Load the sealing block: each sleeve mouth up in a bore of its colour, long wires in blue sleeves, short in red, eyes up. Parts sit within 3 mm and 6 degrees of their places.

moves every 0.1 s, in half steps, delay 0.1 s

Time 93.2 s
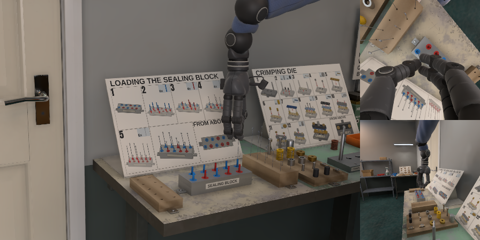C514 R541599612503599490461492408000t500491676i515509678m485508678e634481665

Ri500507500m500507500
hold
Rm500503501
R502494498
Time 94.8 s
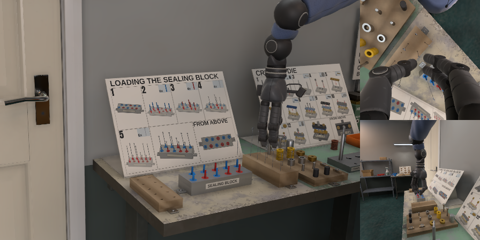C514 R567606611499599490461491408012t500482676i515516678m485517678e653486676

R502514498
hold
hold
hold
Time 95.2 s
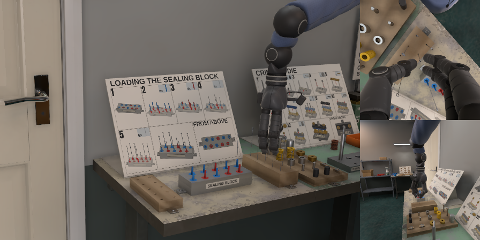C514 R567609611499599490461490409012t500482676i515516678m485517678e653487677

hold
R498498498t500504501i500496501m500494500
R498500498
R498500496t500504500i500495500m500494499
Rt500506500i500494500m500494500
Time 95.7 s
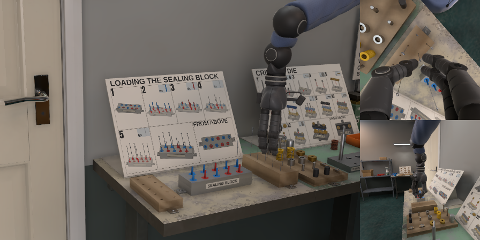C514 R567609611499599490461490409004t500486677i515513678m485511678e653488677

Ri500494500
R502498498t500501500i500499500m500499500
Rt500504498i500496498m500496498
Rt500507497i500494498m500494498
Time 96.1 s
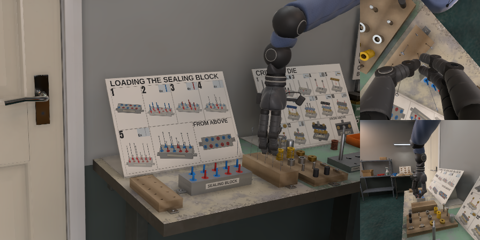C514 R567609611499599490461490409000t500490677i515508678m485508678e653488677

Rt500508497i500493498m500493498
R500494498m500495498
R502474498i500495498
R502450498
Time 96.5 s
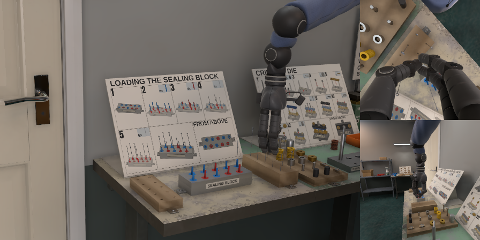C514 R567608611499599490461490409000t500493676i515506678m485505677e653488677

R500426496e523462489
R493416495502498500500
R466428482502492500500
R434450467500484498500
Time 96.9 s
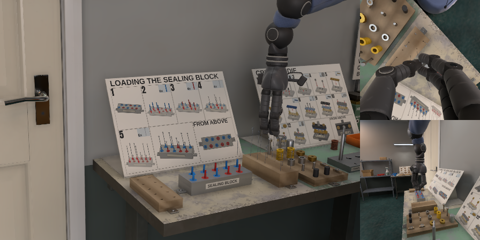C514 R566593610499600491462491408000t500493676i515506678m485505677e656480674

R413472459500480498500e417476455
R409486458500480500500e412482451
R415496457500480502500e416492453
R423502462500482502500e423500456
